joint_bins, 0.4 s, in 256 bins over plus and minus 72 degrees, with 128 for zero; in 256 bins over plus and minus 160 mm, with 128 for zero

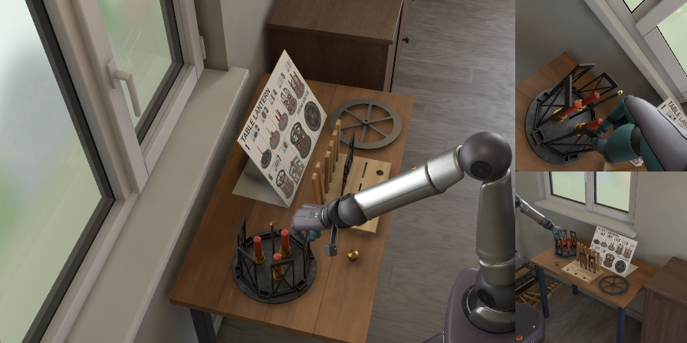R joints 37 23 30 116 -80 12 62, 540 -98 184, 4 -17 -98, 100 -5 5, 0, tips 16 39 124, 17 54 126, 7 45 63, -10 43 56, -22 42 51. Torso joints 595. Base. Camera 315 852 1631, 22 -60 -77, -96 -28 -5

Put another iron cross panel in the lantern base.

124 129 124 129 118 126 139 1 128 128 128 128 128 128 128 128 128 128 128 128 128 128 128 128 128 128 128
